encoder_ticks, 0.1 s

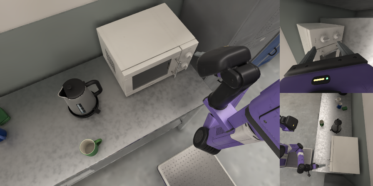R joints 97 -20 -51 144 31 -99 34, 712 -105 242, 80 13 -58, -55 -23 -80, 85. Torso joints 608. Camera 367 467 1048, 37 -22 -90, -48 -88 2
3157,1818,1471,3682,2400,921,2432,85,608

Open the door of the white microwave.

3039,1742,1500,3684,2200,979,2306,80,608
